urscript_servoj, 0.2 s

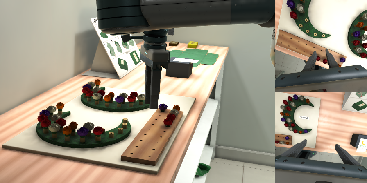R joints 110 56 -104 119 -79 87 -119, 516 -301 1103, 0 0 -100, 0 -100 0, 128. L joints 86 35 -98 127 -100 84 -55, 458 123 954, 1 0 -100, 53 -85 0, 40. Torso joints 772. Base. Camera 178 1230 1317, 27 -92 -28, -96 -29 4
servoj([1.9280, 0.9834, -1.8142, 2.0758, -1.3752, 1.5271, -2.0766]) # right
rq_move(0) # right
servoj([1.4947, 0.6081, -1.7073, 2.2218, -1.7390, 1.4700, -0.9540]) # left
rq_move(175) # left
set_torso([0.772])
set_base([0.000, 0.000, 0.0000])

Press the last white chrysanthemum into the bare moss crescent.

servoj([1.9270, 0.9840, -1.8145, 2.0764, -1.3758, 1.5258, -2.0766]) # right
servoj([1.4687, 0.4548, -1.6913, 2.2500, -1.7526, 1.5065, -0.6255]) # left
set_base([0.000, 0.000, -0.0003])
